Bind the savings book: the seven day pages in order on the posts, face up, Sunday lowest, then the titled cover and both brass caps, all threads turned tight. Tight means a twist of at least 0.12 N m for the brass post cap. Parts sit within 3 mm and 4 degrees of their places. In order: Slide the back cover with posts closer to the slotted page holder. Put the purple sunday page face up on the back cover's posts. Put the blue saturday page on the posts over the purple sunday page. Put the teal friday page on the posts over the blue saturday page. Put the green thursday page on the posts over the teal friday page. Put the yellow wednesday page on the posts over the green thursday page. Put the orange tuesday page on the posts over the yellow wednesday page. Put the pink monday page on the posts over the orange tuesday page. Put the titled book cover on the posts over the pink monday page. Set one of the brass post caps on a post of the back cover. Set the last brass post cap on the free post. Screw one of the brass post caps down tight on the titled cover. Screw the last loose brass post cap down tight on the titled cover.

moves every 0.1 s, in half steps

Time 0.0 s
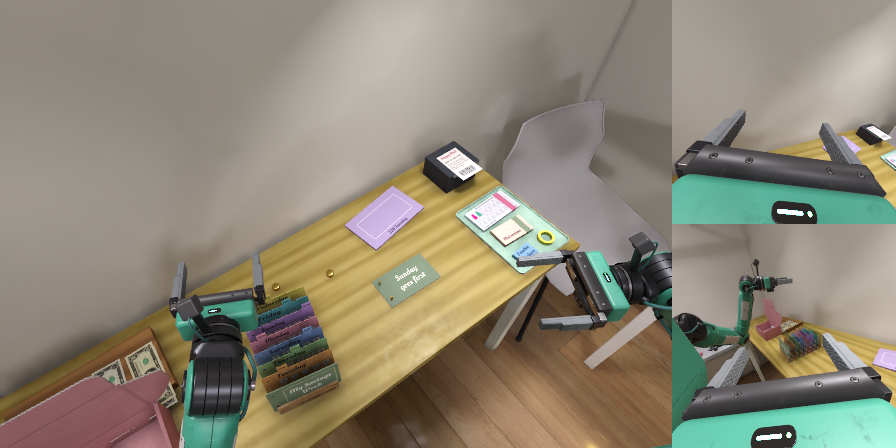C552 R572662336400507497497507600110e686728324 L442645345480514597598507519110e434714241

R502498498 L502498498
R502496498 L502496498
R502490498e500492500 L502490498e500490500
R502482498e500484498 L502480498e500482500
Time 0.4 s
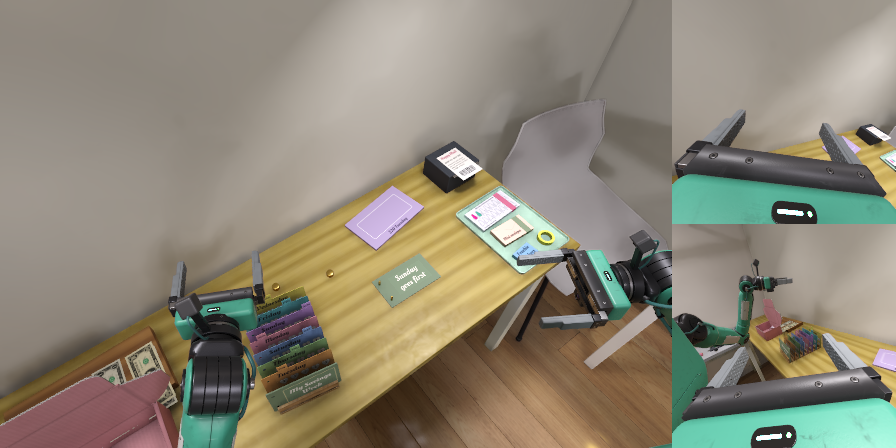C552 R572661336400507497497507600110e686727324 L442644345481514597598506519110e434713241

R502474496e500476498 L502472496e500474500
R502466496e500468498 L502466496e500468500
R502458498e500460500 L502458498e500460502
R502454498e498456504 L504452498e498454504
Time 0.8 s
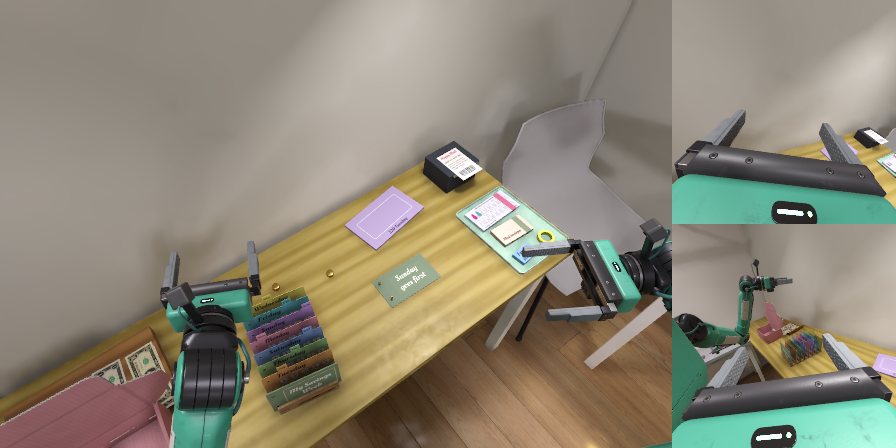C552 R572653336400507497497507600110e686720324 L442636345481514597598506519110e434705241

R502450498e497454508 L504448498e494450504
R502450498e498456506 L502448498e494450502
R502456498e500458500 L502454498e498456500
R502458498e500460500 L502456498e500458500
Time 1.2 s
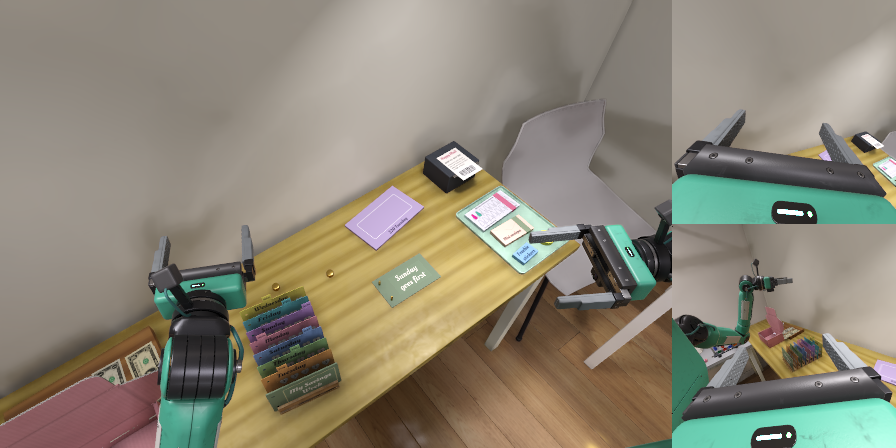C552 R572643336400507497497507600110e686710325 L442626345481514597598506519110e433695242

R502460498e500462498 L502458498e500460500
R502458498e500460498 L502458496e500460500
R502458498e500460500 L502456496e500460500
R504458498e500460498 L502456498e500460500
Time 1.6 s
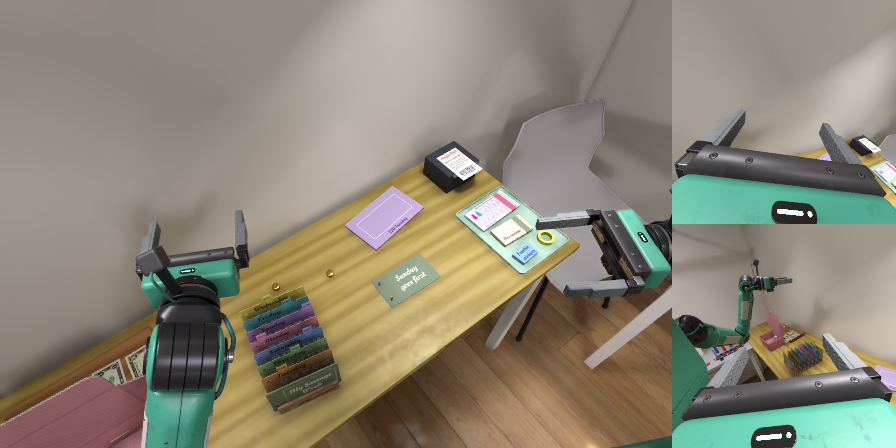C552 R572633336400507497497507600110e686701325 L442616345481514597598506519110e433686242

R504458498e500460498 L502458498e500460500
R502454498e498458502 L504456498e498456502
R502458498e498460500 L504456498e500458500
R502458496e500460498 L502456498e500458500
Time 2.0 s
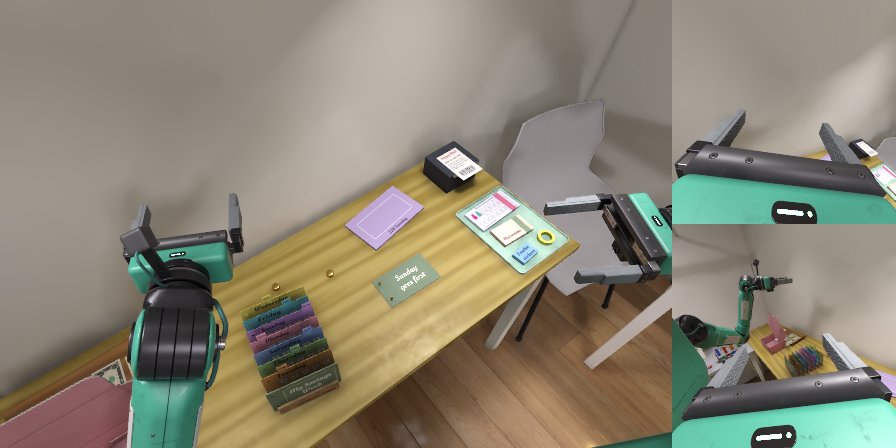C552 R572624336400507497497507600110e685692325 L442607345481514597598506519110e433676242

R502454496e500456500 L502454496e500456500
R502454498e500456502 L502452496e500456500
R502458498e500460498 L502456498e500458500
R502460498e500460498 L502458498e500460500
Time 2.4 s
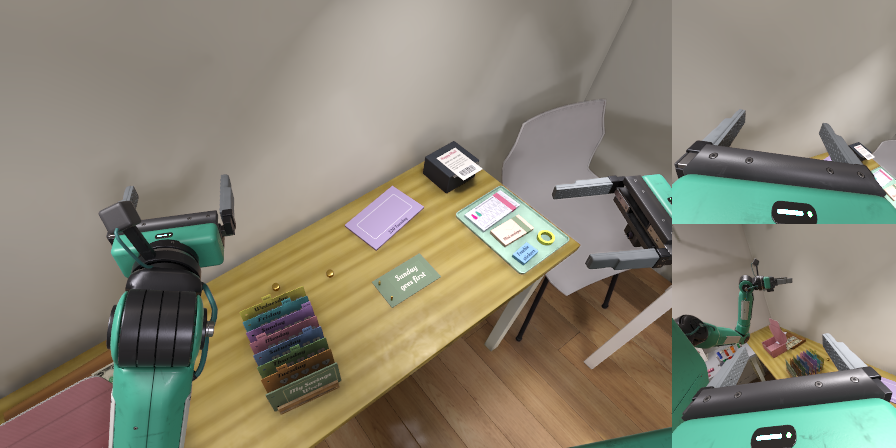C552 R572615336400507497497507600110e686682325 L442598345481514597598506519110e433667242

R502458498e500460500 L502458498e500460500
R502458498e500460500 L504456496e500458502
R504456496e500458500 L504454496e498456502
R504458496e500460500 L502458498e500460500
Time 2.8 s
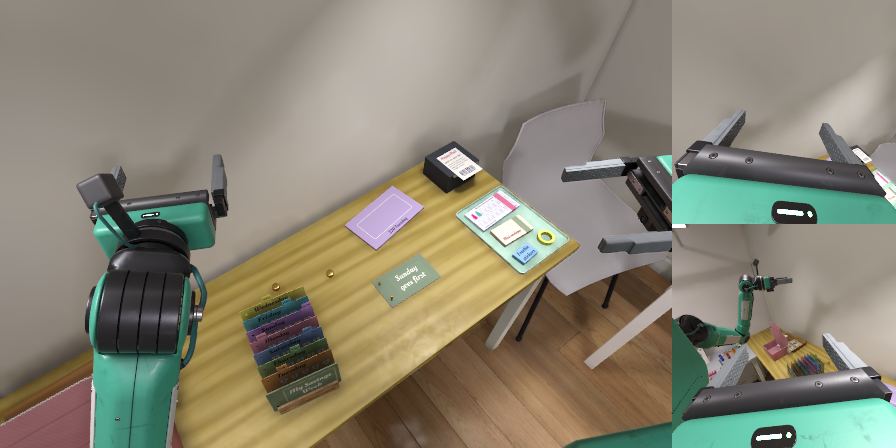C552 R572605336400507497497507600110e686673325 L442588345481514597598506519110e433658242

R502458498e498460500 L502458498e500460500
R502458498e498460500 L502458498e500458500
R502458498e500460498 L502456498e500458500
R502458498e500460498 L502458496e500460500
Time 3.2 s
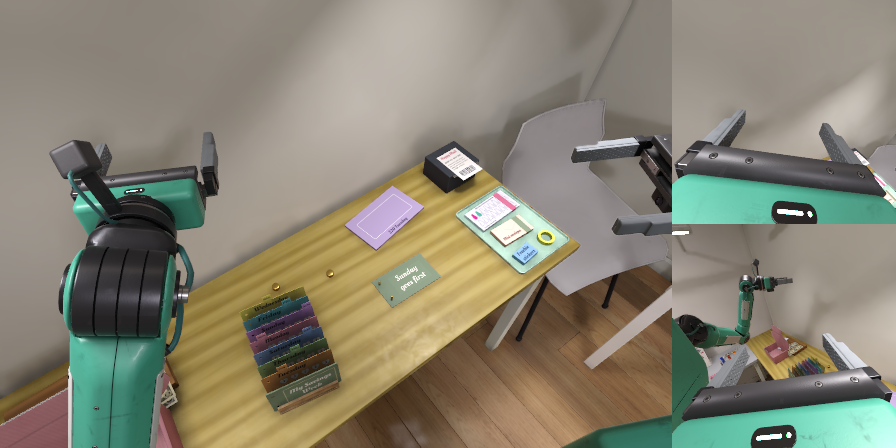C552 R572597336400507497497507600110e686664325 L442581345481514597598506519110e433649242

R502460498e500462496 L504460496e502462500
R504468496e503466490 L504466498e506468498
R504476496e503474490 L502474498e504476498
R502484498e500484498 L502482496e502484500
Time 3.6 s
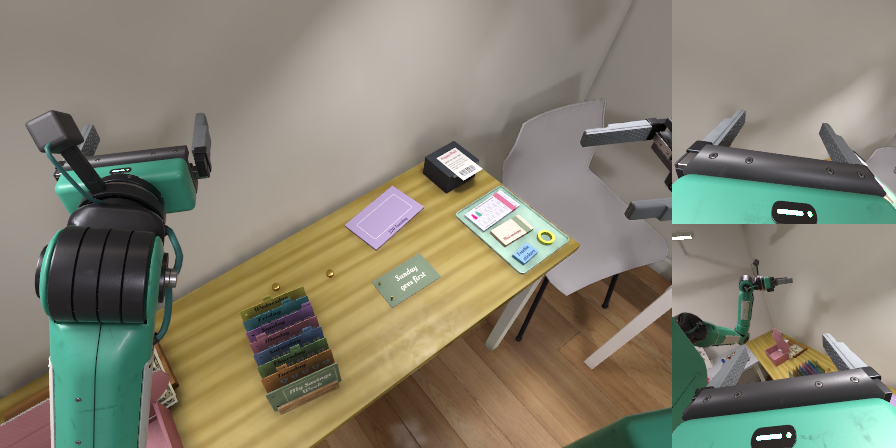C552 R572590336400507497497507600110e686656324 L442573345480514597598506519110e434642241

R502492498
hold
hold
hold
hold
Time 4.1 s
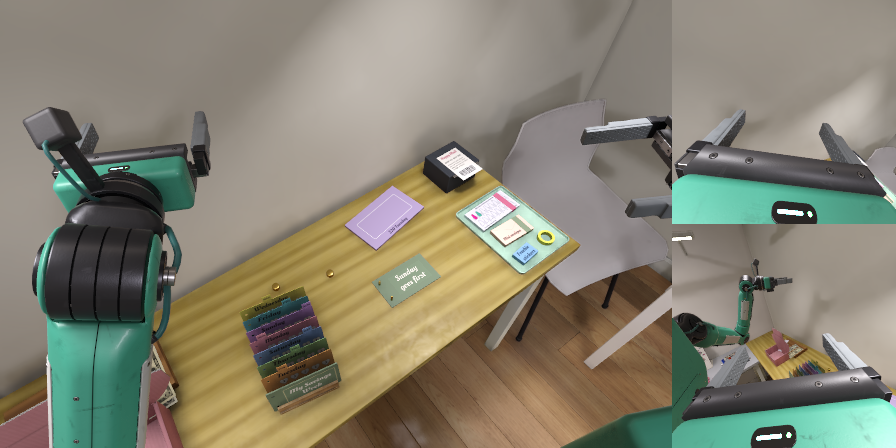C552 R572590336400507497497507600110e686656324 L442573345481514597598506519110e434641241

B502498503
B508493513
B518485527
B528476541
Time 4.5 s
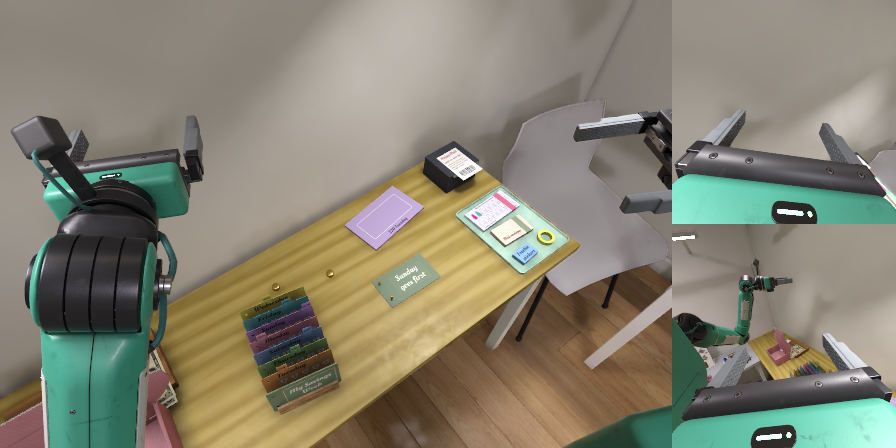C552 R570589337400508494495506600110e685656332 L440573342478513597597506522110e436641239

B536470552
B542465562
B546463567
B548462569
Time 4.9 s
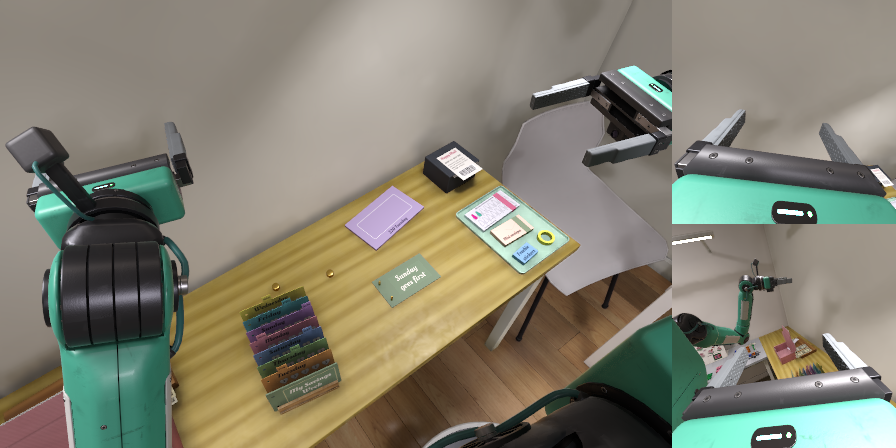C552 R563590357403507475475507597110e677656370 L435573336459514590591507540110e449641233

L498498494 B547463569
B543465564
B537470555
B531475546
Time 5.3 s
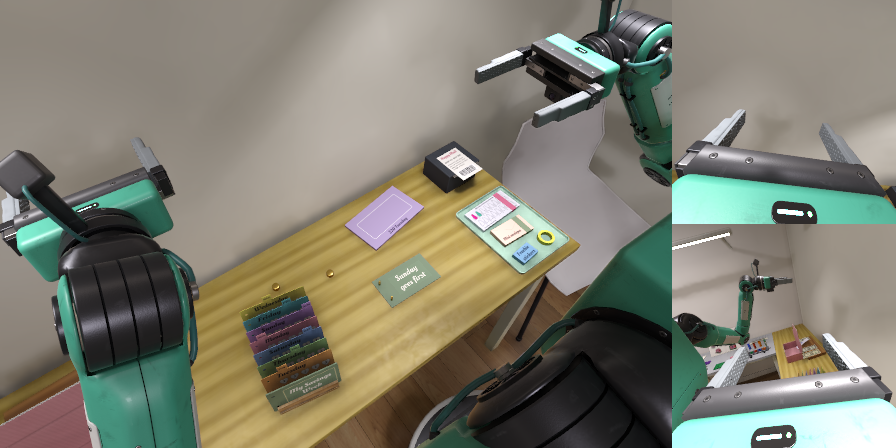C552 R551590372410507456457507590110e660656407 L428573328443514581582507557110e463641229

B521482532
B511490517
hold
hold
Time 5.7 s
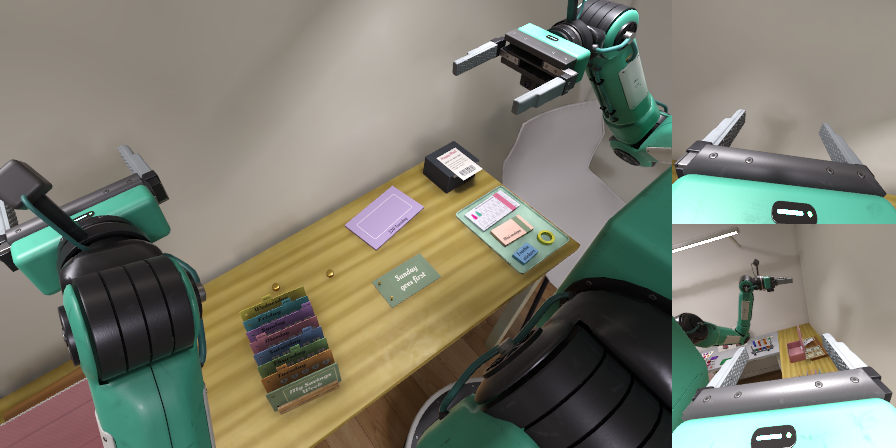C552 R546590377413507451451507587110e653655419 L427573325438514577578507562110e468641228

hold
hold
hold
hold
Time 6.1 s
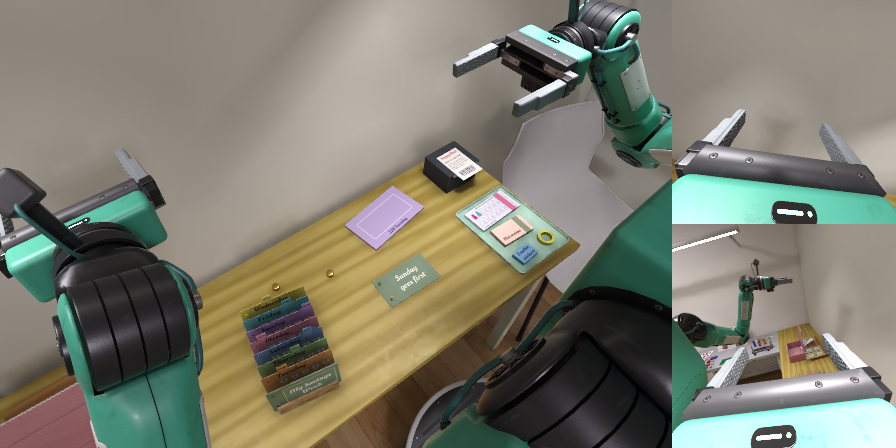C552 R546590376413507451451507587110e653656418 L427573323438514577578506562110e468641228

hold
hold
hold
hold
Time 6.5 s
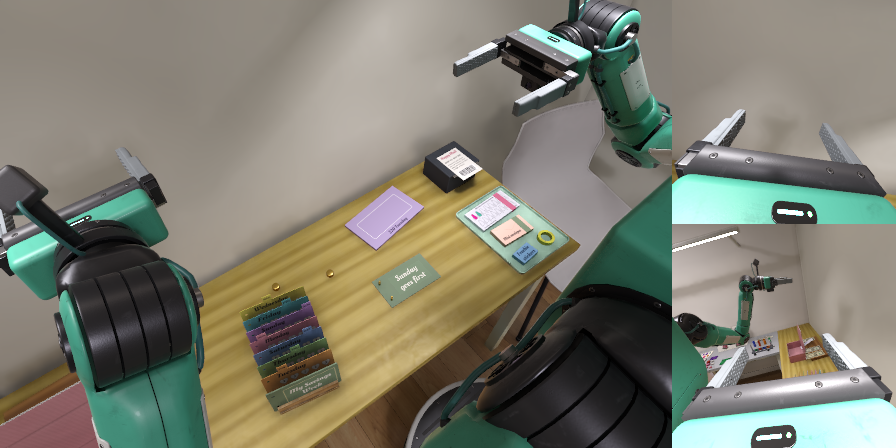C552 R546590376413507451451507587110e653656418 L427573324438514577578507562110e468641228

R496522502504494498460 L502498500500500500460
R488546503508488497460 L504498500500500500460
R482572503510482495460 L504498500500500500460
R476590502515476493460 L504496498500500500460
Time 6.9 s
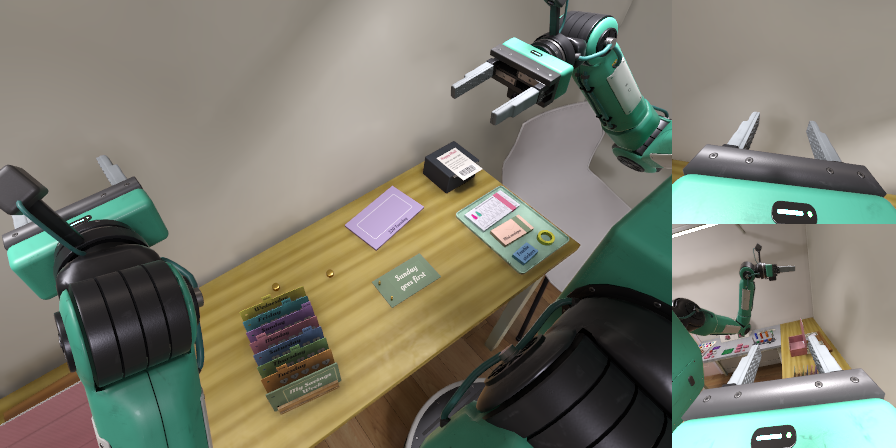C552 R544597376417511446446504584070e653658416 L427573324438514577578506562070e468641228

R474600504517474491460 L504496498500500500460
R472604504517472491479 L504498498500500500478
R471606506517472491500
R471606506519472491500
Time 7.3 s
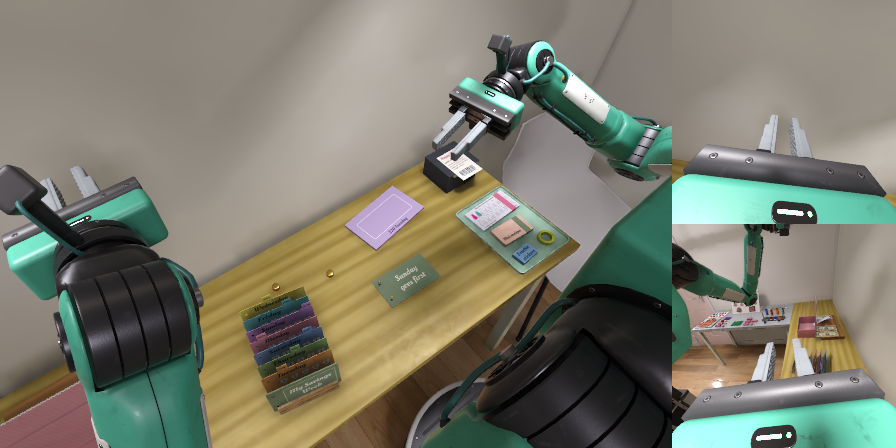C552 R537620377431523432430499571026e650661413 L427573323438514577578506562018e467641228

R471606506519472491500e460508495
R473606506519472491500
R473608506519472491500
R473606508519474491500
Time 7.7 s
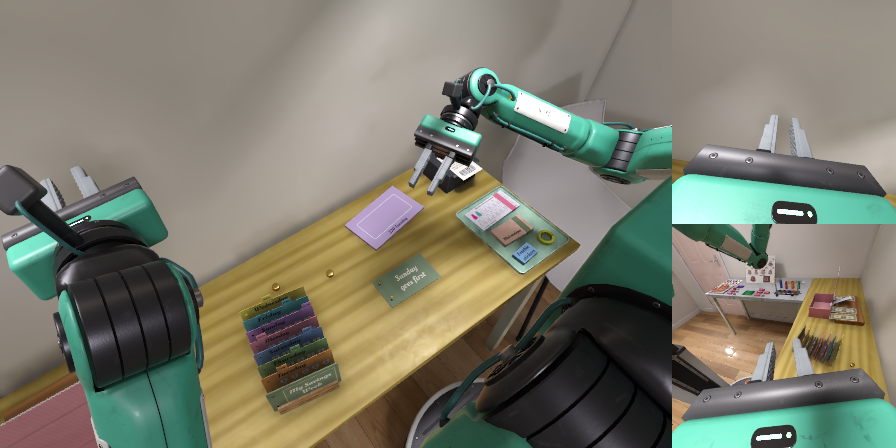C552 R529647379451539422414495551026e641662413 L427573323438514577578506562018e468641228

R471606510519472491500
R471608510519472491500
R473608510519472491500
R473606510519474491500
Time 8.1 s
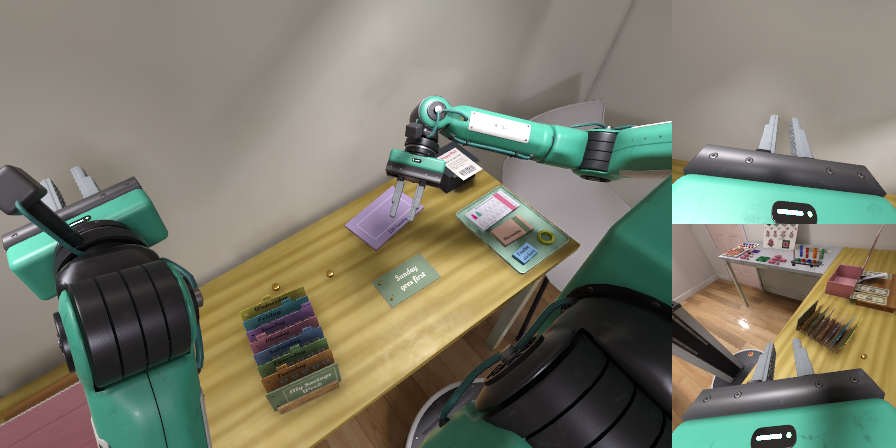C552 R523672381472552419405496530026e629661413 L427573323438514577578506562018e468641228

R473600510519474491500
R477594508517476491500
R481574509514482495500
R487554507510486497500
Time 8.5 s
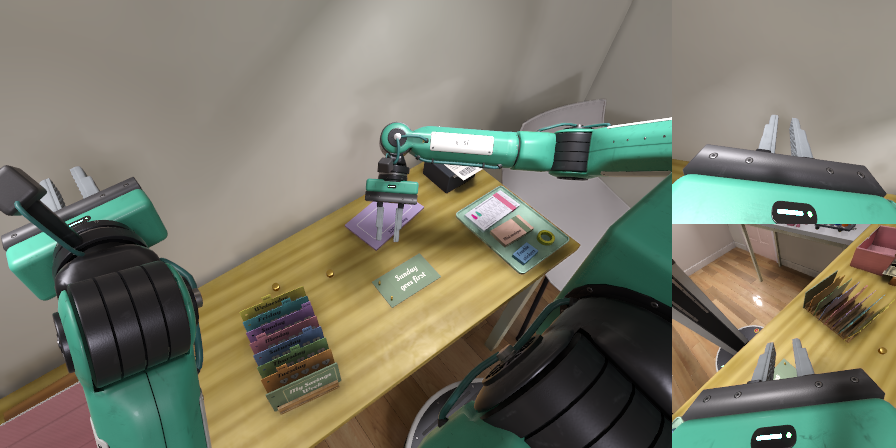C552 R518691383489561422401499514026e615658412 L427573323438514577578506562018e467641228

R496528504506492498500
hold
L504496500
hold
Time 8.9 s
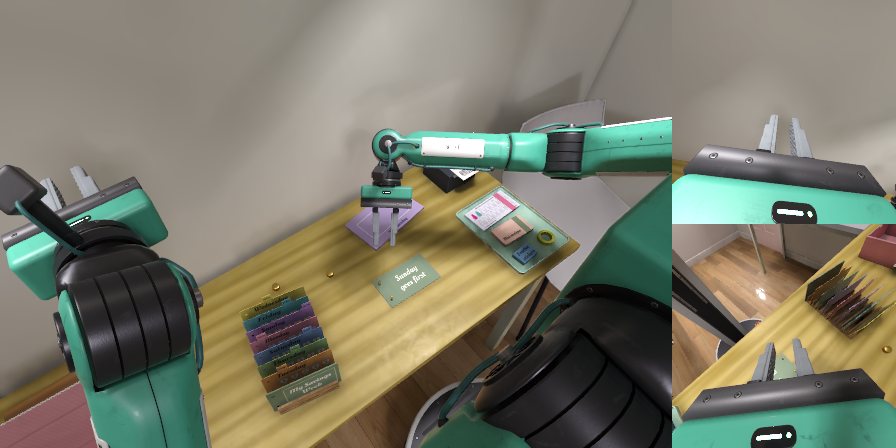C552 R516696384493564424400500509026e612657411 L427573324438514577578506562018e467641228

hold
hold
L506498498
R504496498 L508496499
hold
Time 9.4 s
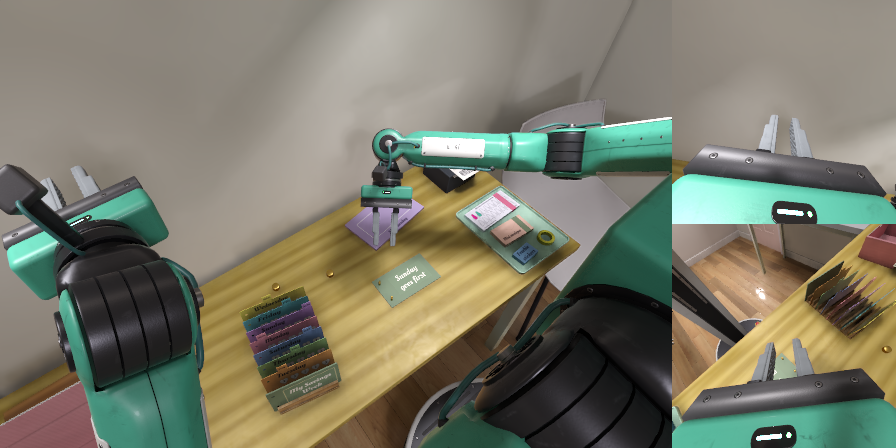C552 R516696383493564424400500509026e612657411 L427573323438514577578506562018e467641228

hold
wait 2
L504498500500502502500
L508502507502504502500
L511506517502508504500
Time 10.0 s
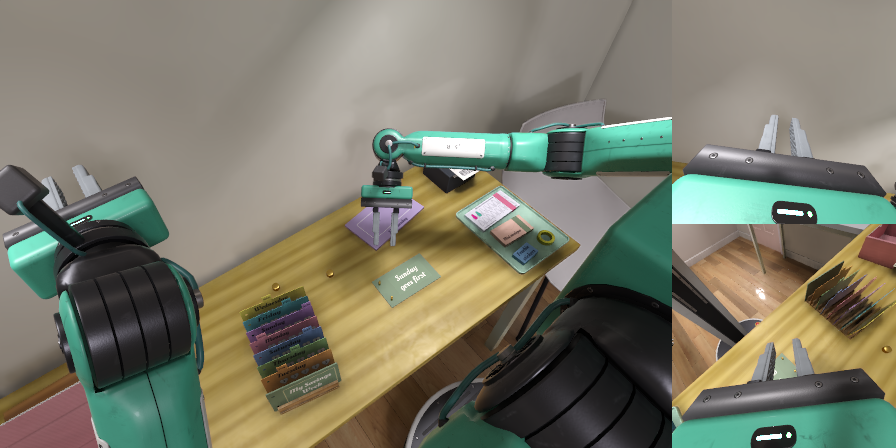C552 R516696383493564424400500509026e612657411 L427573324438513578579507561018e468641228

L514510525502512506500
L520512532504516506500
L523516538505520508500e514522505
L527518542509522509500e518526503
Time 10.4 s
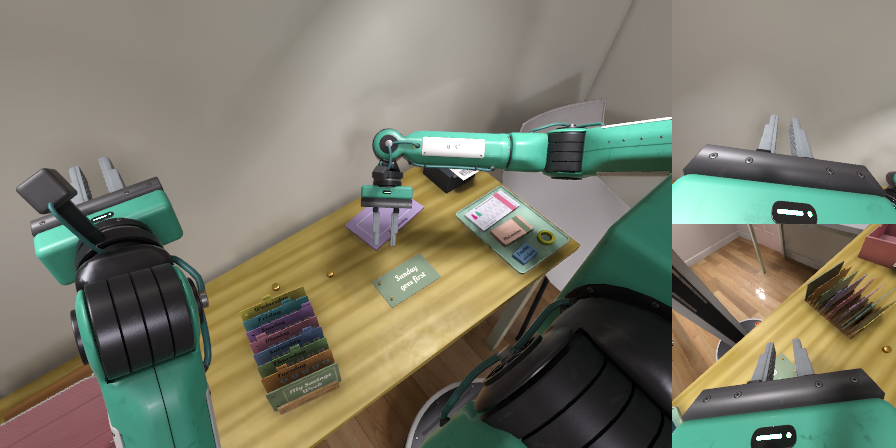C552 R516696383493564424400500509026e612657411 L431576331448508585585509552018e470646229

L533518545511524511500e524532508
Re494502494 L539520547515524513500e527536510
L541520547519524513500e531540510
L541518543523522512500e535544513
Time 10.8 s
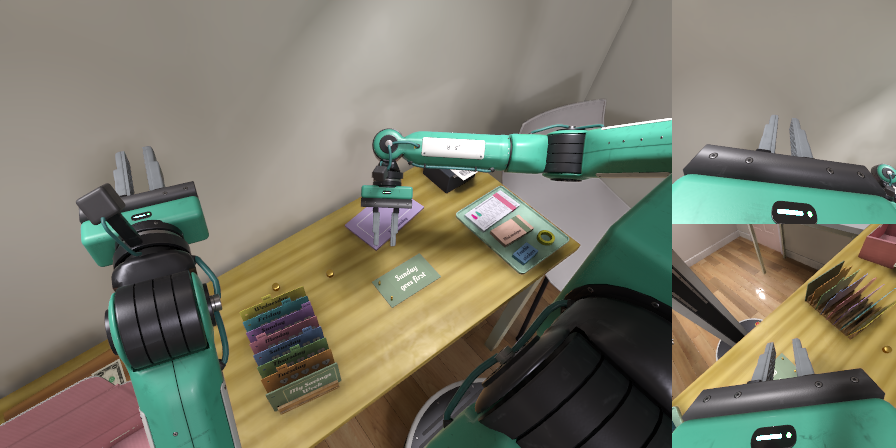C552 R516696383493564424400500509026e612658411 L438581342464494593592512537018e476653231

L541516537529520512500e539544511
L540516529533516510500e545546511
L535516521537510509500e549546512
L529516512540502507500
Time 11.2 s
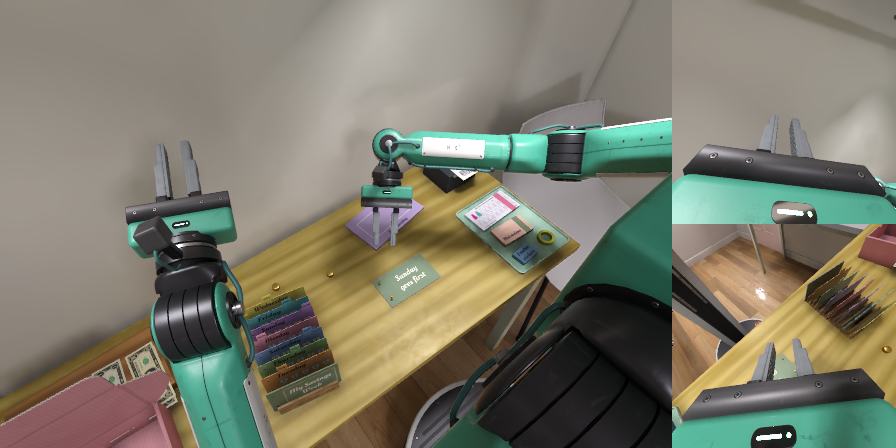C552 R516696383493564424400500509026e612658411 L445585349476469592595512529018e486664234

L520520503542494503500
L513526493544486499500
L503534480543478493500e567544515
L496544472539470489500e575544519
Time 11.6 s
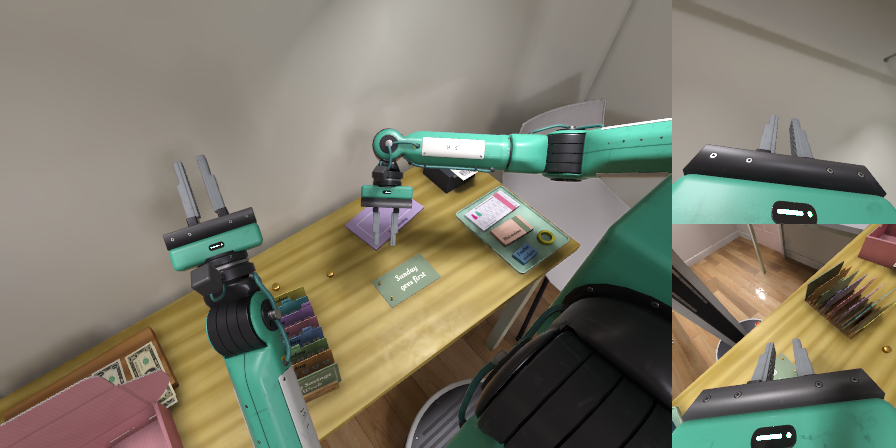C552 R516696383493564424400500509026e612658411 L447591348469444577592503539018e501673235

L489558465533462482500e573536515
L487574459528454478500e573532513
L487588453522450472500e575530515
L492604449514448467500e579526516
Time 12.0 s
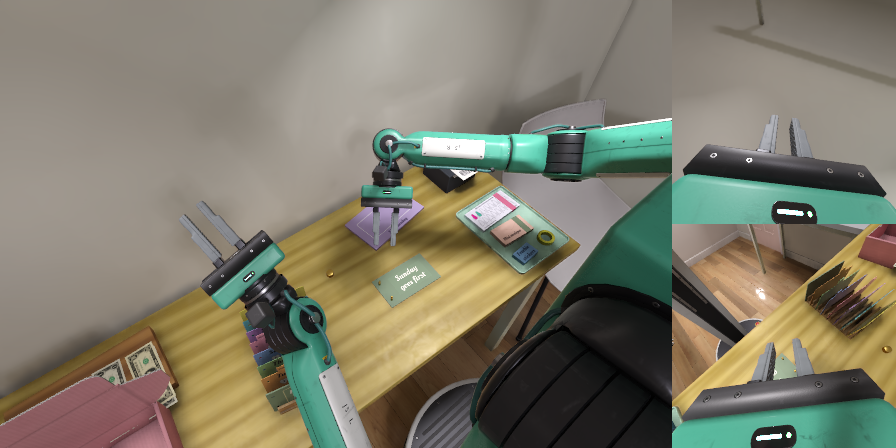C552 R516696383493564424400500509026e612658411 L444609338436437544571475566018e518681238

L500618448507446462500e579522516
L510630447499444456500e579518518
L524634448494448451500e577514518
L540636449488452451500e573510515
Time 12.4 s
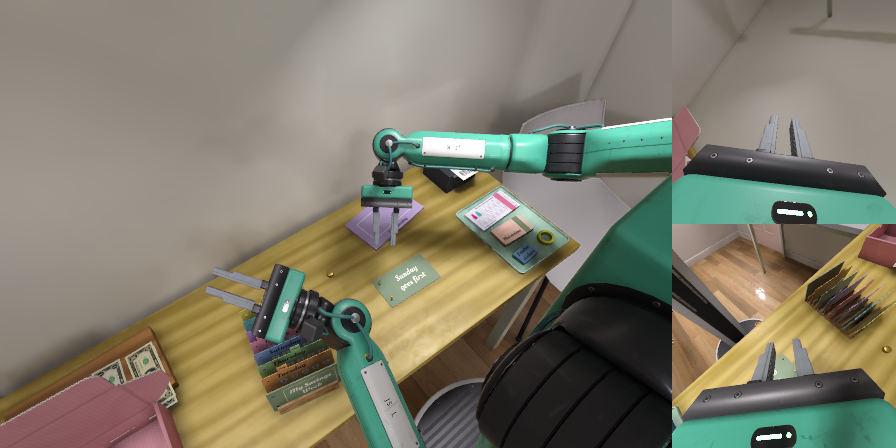C552 R516696384493564424400500509026e612658411 L446638327408463512528459587018e535684240

L554634452482454451500e571506515
L565630455478458446500e569504517
L575620457476464446500e565502517
L583608462476470448500e559500514
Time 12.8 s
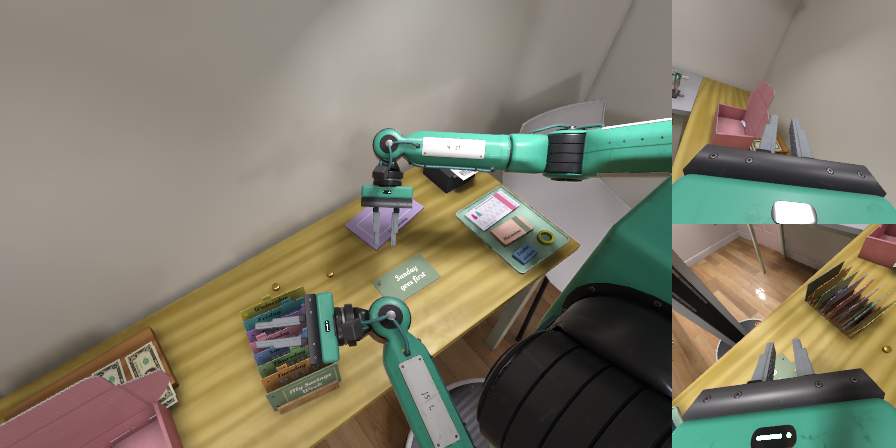C552 R516696384493564424400500509026e612658410 L460668317401502484484473595018e551685242

L587592466475474452500e553498514
L587580468477478454500e549496514
L582568472479482458500e543496513
L576554477481486462500e537496513
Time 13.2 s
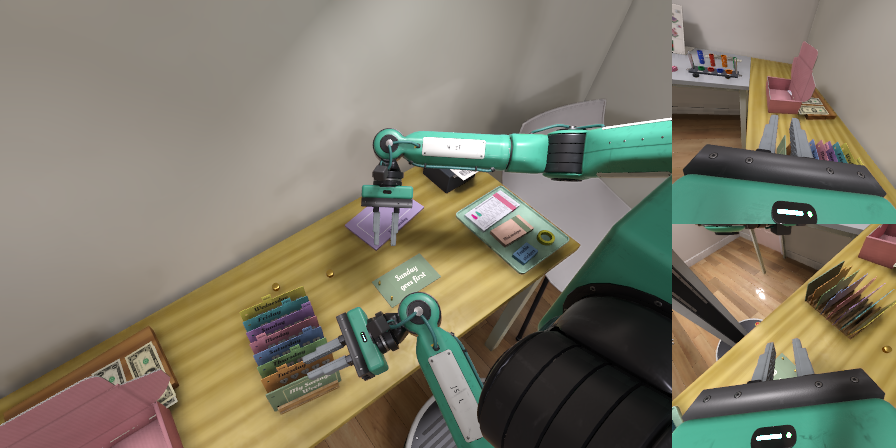C552 R516696384493564424400500509026e612658411 L479686310411530466464500593018e562684244

L565542483484490469500e531496512
L555532486488492475500e525498510
L543522489489494481500e517498509
L529512492493496487500e512498507
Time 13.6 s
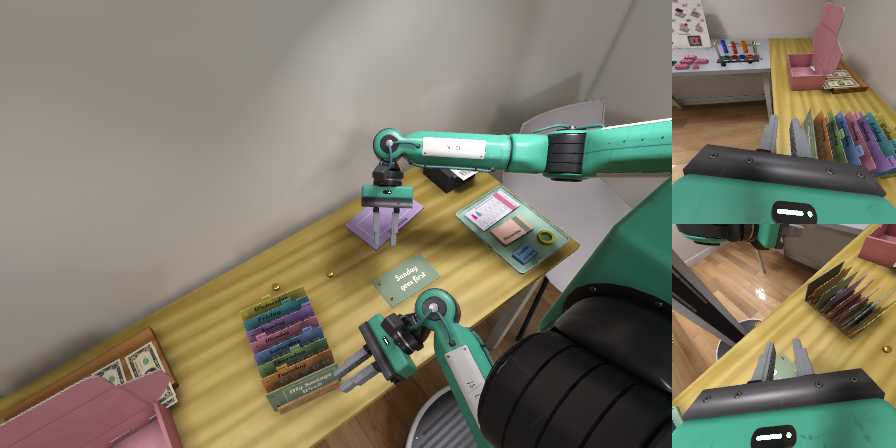C552 R516696384493564424400500509026e612658411 L491694307421543456460517590018e568683245

L515506493497498492500e506500504
hold
hold
hold
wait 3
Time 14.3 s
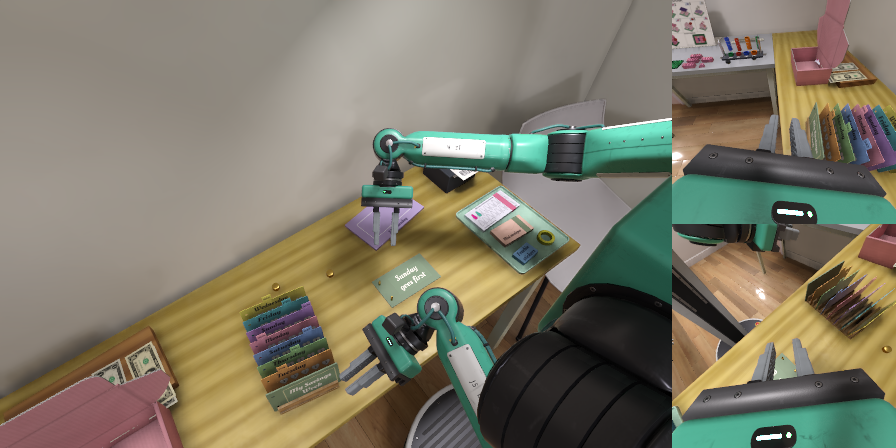C552 R516696384493564424400500509026e612658411 L493695307423545455460520589018e569682245

L498500498
hold
hold
L502498500
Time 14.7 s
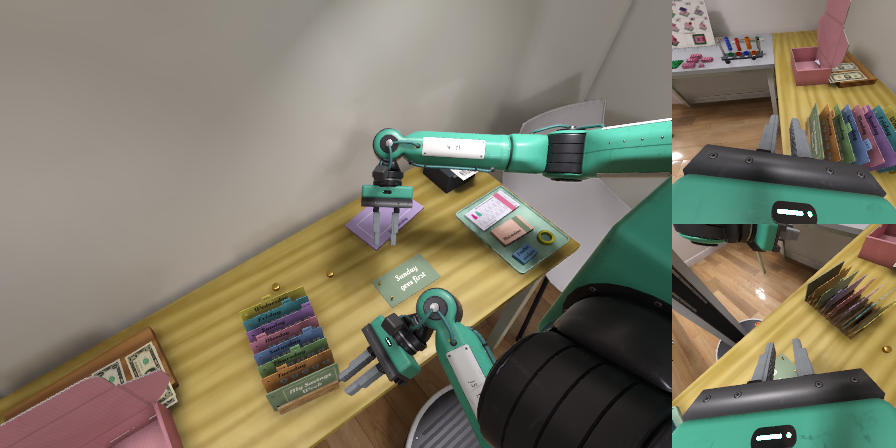C552 R516696384493564424400500509026e612658411 L493695307423545455460520589018e569682245

hold
L502498498
hold
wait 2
R502516494
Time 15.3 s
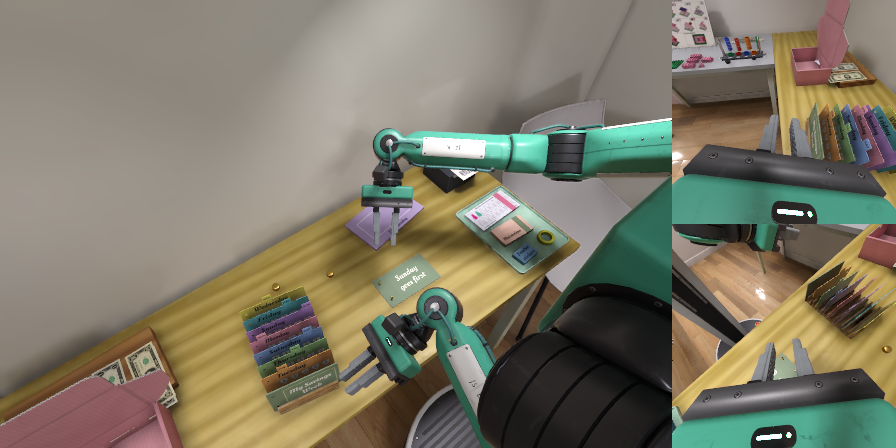C552 R516696384493564424400500509026e612658411 L493695307423545455460520589018e569682245

R505538488
R509558483
R511572481
R512580479500498500500
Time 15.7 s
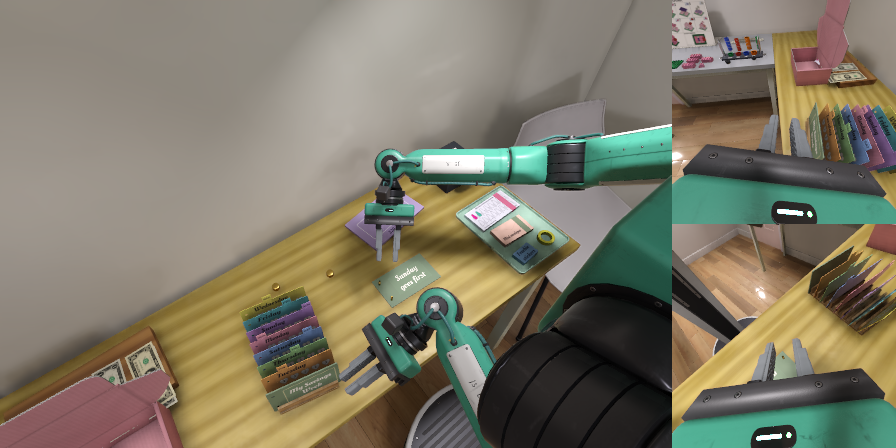C552 R518710380493564423400500508026e613661407 L493695307423545455460520589018e569682245

R512582477
R510582479
R511578481502500500500
R509560485
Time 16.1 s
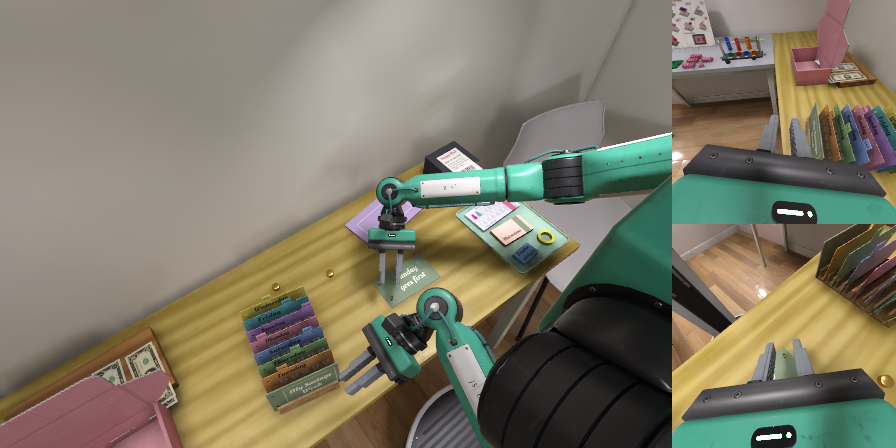C552 R520728376494564423400500508026e611665401 L493695307423545455460520589018e569682245

R507544488
R505524492
hold
hold
hold
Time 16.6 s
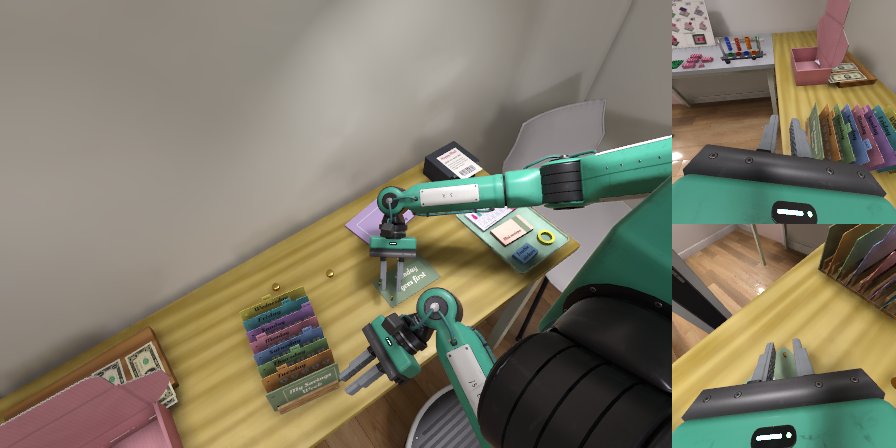C552 R521732375494564424400500508026e610667399 L493695307423545455460520589018e569682245

hold
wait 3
R502506496
R505514490
R505524486500502500500
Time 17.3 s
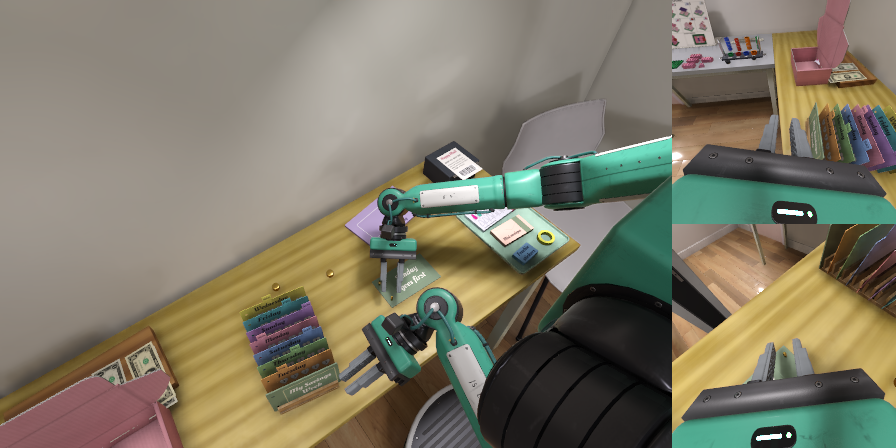C552 R521734374494564424400500508026e610667398 L493695307423545455460520589018e569682245

R505532486
R505532490
R502526496
R502518498
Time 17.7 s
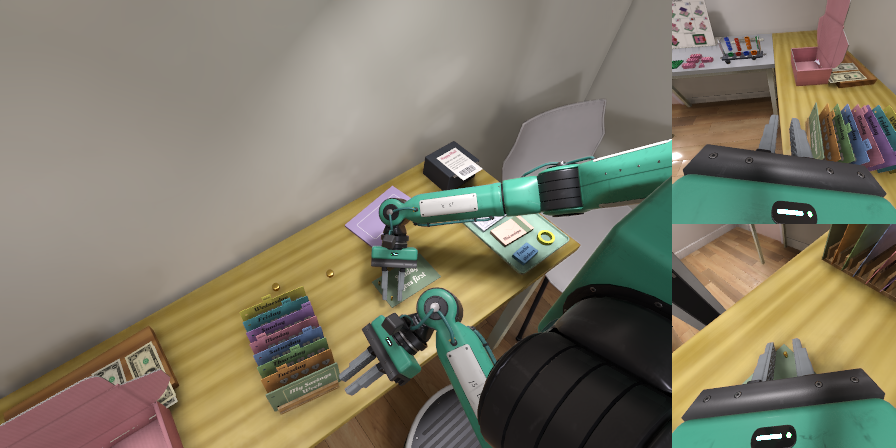C552 R522741372493564424400500509026e608668396 L493695307423545455460520589018e569682245

R502512498
R502506500
hold
hold
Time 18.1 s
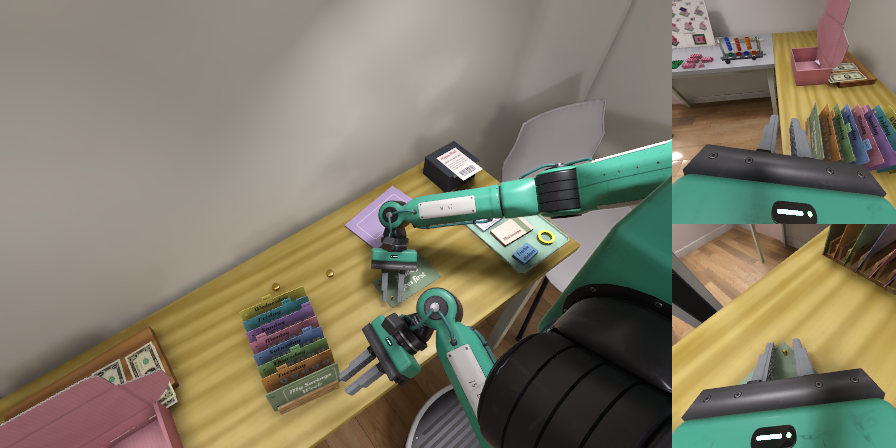C552 R522743372493564424400500509026e608668395 L493695307423545455460520589018e569682245

R500498498500500500474
hold
hold
hold
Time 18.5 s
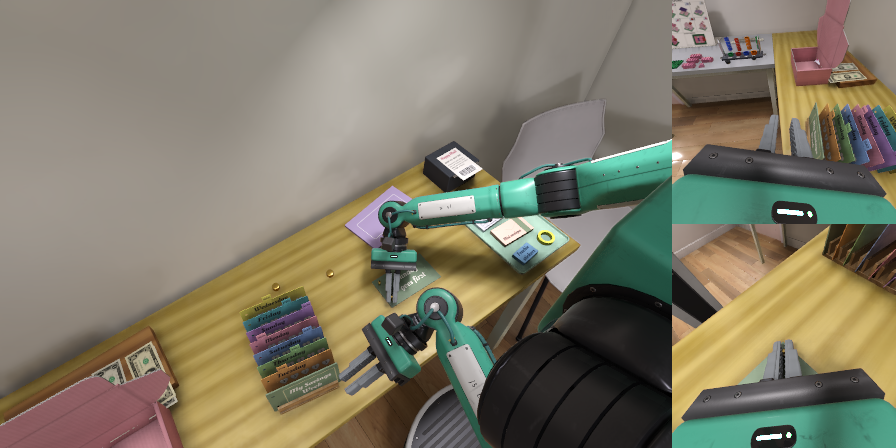C552 R522743372493564424400500509004e607668395 L493695307423545455460520589018e569682245

hold
hold
R502498496500508500500
R501498492500518500500
R501498488500526500500e545522489
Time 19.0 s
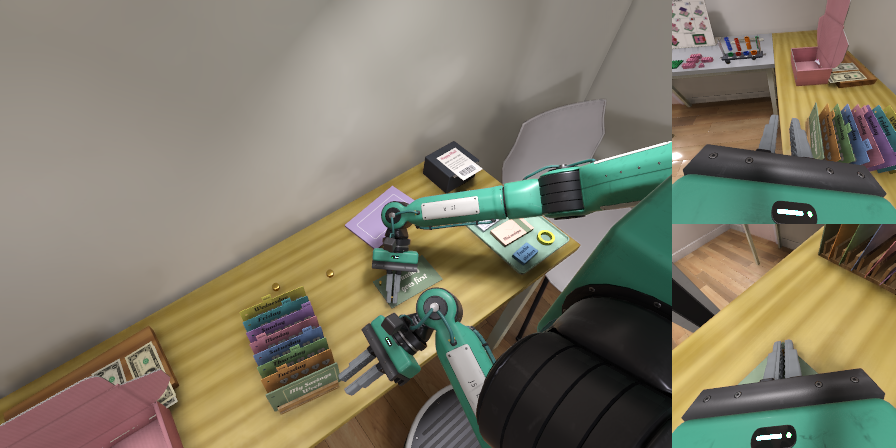C552 R522743371489564424401500515004e611670395 L493695307423545455460520589018e569682245

R499498484500532500500
R499498482500536500500
R499496484500538500500
R497496484500538500500
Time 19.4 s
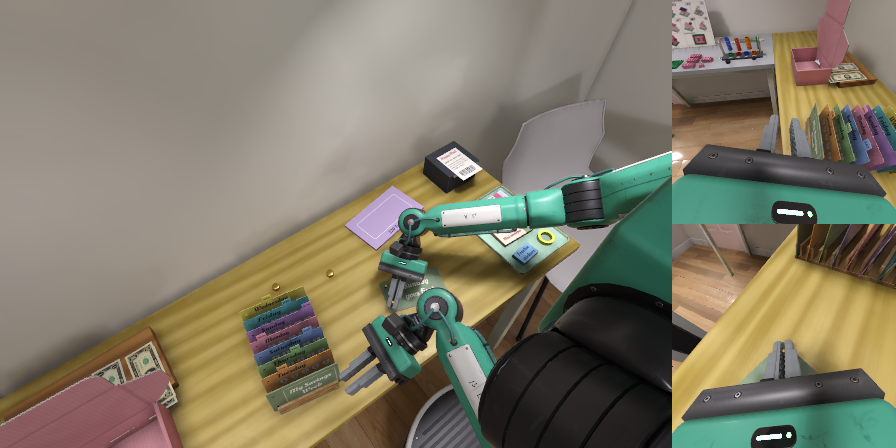C552 R521743368469564430408500540004e624675392 L493695307423545455460520589018e569682245

R499498484500538500500
R499498484500538500500
R499498484500538500500
R501498486500538500500
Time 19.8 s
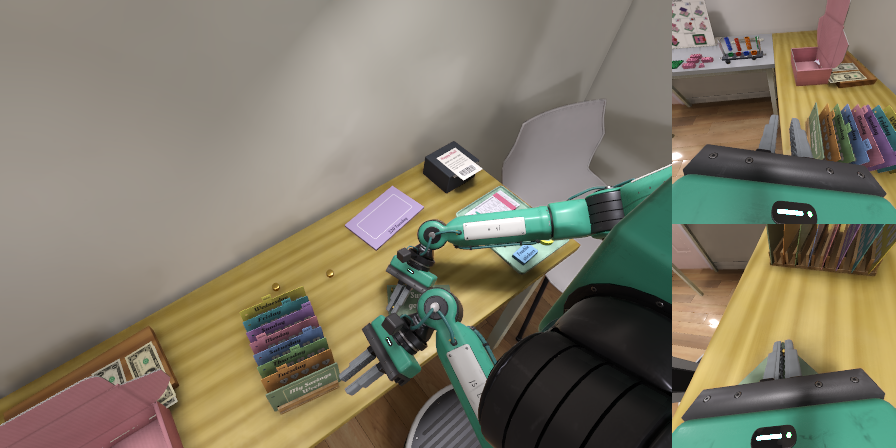C552 R521742365451565442424501565004e636679387 L493695307423545455460520589018e569682245

R501498486500538502500e547518461
R501500486500538500500e541520457
R501500486500538500500e537518455
R501500486502538500500e534516446
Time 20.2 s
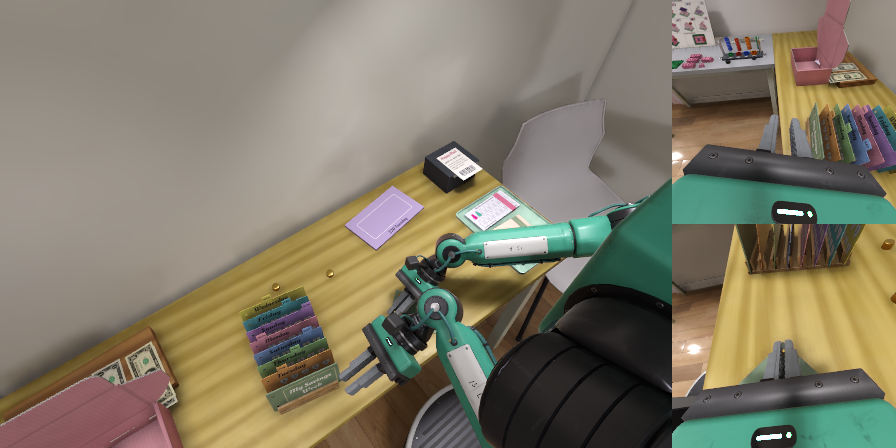C552 R521742362436564458446501584004e645683378 L493695307423545455460520589018e569683245

R503500486500538500500e531518434
R503500486500538500500
R503500488500534500500
R503500490500528500500
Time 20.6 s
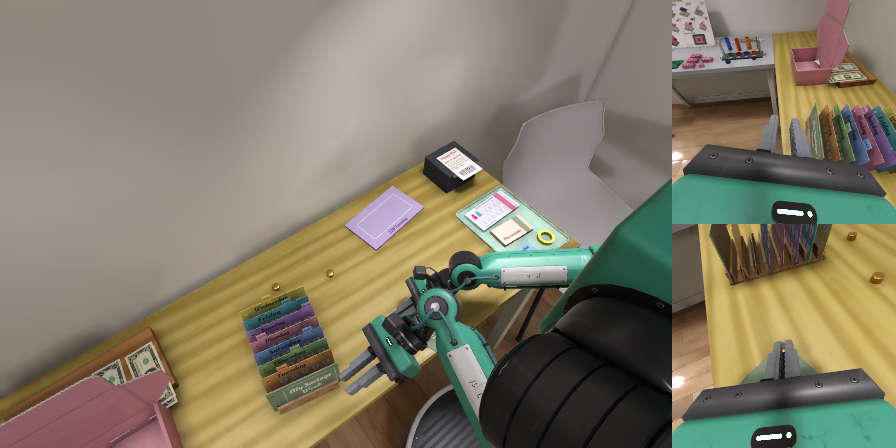C552 R521743359427564478471500596004e651687362 L493695307423545455460520589018e569683246

R503500492500520500518
R502500496500510500500
R500500498500504500500
hold
